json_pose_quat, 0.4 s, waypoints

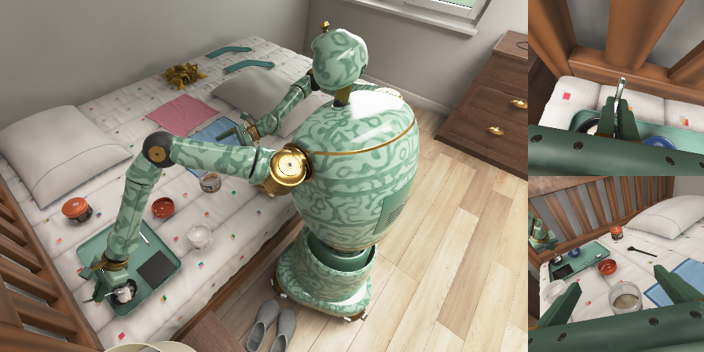R 502 213 211, 35 88 -32, 93 -37 0, 110. L 323 797 96, -9 68 -73, 99 13 0, 7. Base. Camera -158 587 923, 48 -44 -76, -65 -76 2
{"right": {"position": [0.502, 0.213, 0.211], "rotation": [0.328, -0.673, -0.453, -0.484], "gripper": 0.110}, "left": {"position": [0.323, 0.797, 0.096], "rotation": [0.278, -0.613, -0.698, -0.244], "gripper": 0.007}, "base": [0.000, 0.000, 0.000]}

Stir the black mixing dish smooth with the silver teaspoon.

{"left": {"position": [0.311, 0.794, 0.116], "rotation": [0.308, -0.596, -0.691, -0.269], "gripper": 0.000}}
